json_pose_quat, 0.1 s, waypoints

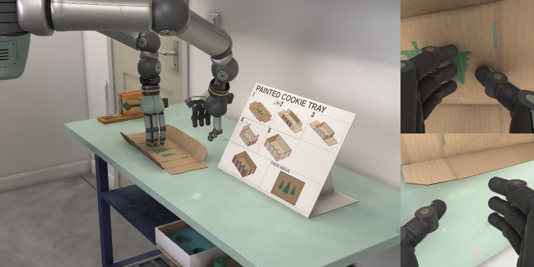R 639 -103 86, -1 45 -89, 0 89 45, 47, tips 0 -33 145, 23 31 147, 0 32 147, -23 32 147. L 531 60 21, -3 -15 -99, 22 96 -15, 19, tips 0 18 144, 23 -19 147, 0 -19 147, -23 -19 147. Base. Camera -143 -1538 628, 44 84 -32, 88 -47 0
{"right": {"position": [0.639, -0.103, 0.086], "rotation": [0.002, 0.002, -0.973, -0.232], "gripper": 0.047, "thumb": [0.000, -0.033, 0.145], "index": [0.023, 0.031, 0.147], "middle": [0.000, 0.032, 0.147], "ring": [-0.023, 0.032, 0.147]}, "left": {"position": [0.531, 0.060, 0.021], "rotation": [0.005, -0.111, -0.991, 0.075], "gripper": 0.019, "thumb": [0.000, 0.018, 0.144], "index": [0.023, -0.019, 0.147], "middle": [0.000, -0.019, 0.147], "ring": [-0.023, -0.019, 0.147]}, "base": [0.000, 0.000, 0.000]}

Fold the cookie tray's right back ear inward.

{"right": {"position": [0.639, -0.103, 0.066], "rotation": [0.005, 0.003, -0.973, -0.231], "middle": [0.000, 0.031, 0.147], "ring": [-0.023, 0.031, 0.147]}, "left": {"position": [0.530, 0.056, 0.009], "rotation": [0.007, -0.112, -0.990, 0.085], "gripper": 0.029, "thumb": [0.000, 0.028, 0.148]}}
